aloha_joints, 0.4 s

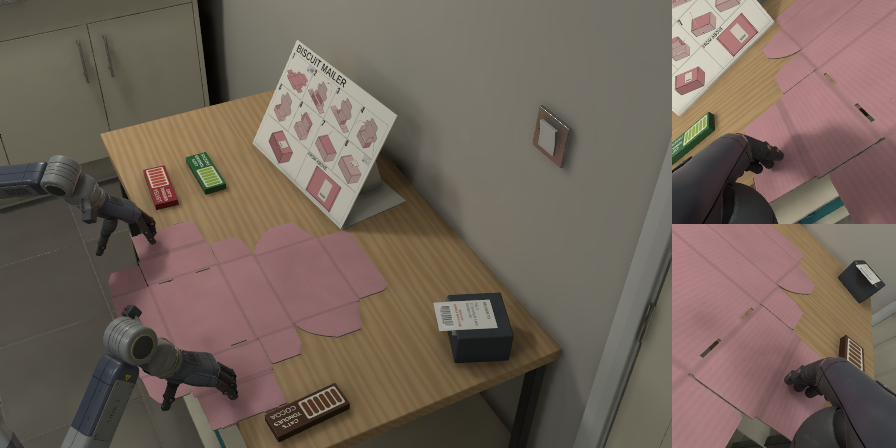R joints 49 48 -57 112 35 -101 27, 475 -221 852, -9 0 -100, 100 2 -9, 96, tips 15 -12 123, 21 106 124, 4 107 125, -13 107 122, -28 104 102. L joints 64 69 -78 113 52 -85 43, 467 247 853, -9 0 -100, -100 -2 9, 96, tips 15 12 123, 21 -106 124, 4 -106 125, -13 -107 122, -28 -104 102. Torso joints 460. Base. Camera 289 -1197 2092, 33 68 -65, 90 -44 0
[1.116, 1.202, -1.365, 1.968, 0.906, -1.491, 0.743, 1.00, 0.015, 0.012, 0.123, 0.021, -0.106, 0.124, 0.004, -0.106, 0.125, -0.013, -0.107, 0.122, -0.028, -0.104, 0.102, 0.856, 0.829, -0.988, 1.946, 0.602, -1.763, 0.467, 1.00, 0.015, -0.012, 0.123, 0.021, 0.106, 0.124, 0.004, 0.107, 0.125, -0.013, 0.107, 0.122, -0.028, 0.104, 0.102, 0.460, 0.000, 0.000, 0.000]

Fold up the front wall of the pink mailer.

[1.115, 1.202, -1.365, 1.968, 0.906, -1.491, 0.742, 1.00, 0.015, 0.012, 0.123, 0.021, -0.106, 0.124, 0.004, -0.106, 0.125, -0.013, -0.107, 0.122, -0.028, -0.104, 0.102, 0.855, 0.830, -0.988, 1.946, 0.602, -1.763, 0.468, 1.00, 0.015, -0.012, 0.123, 0.021, 0.106, 0.124, 0.004, 0.107, 0.125, -0.013, 0.107, 0.122, -0.028, 0.104, 0.102, 0.460, -0.012, 0.000, 0.002]
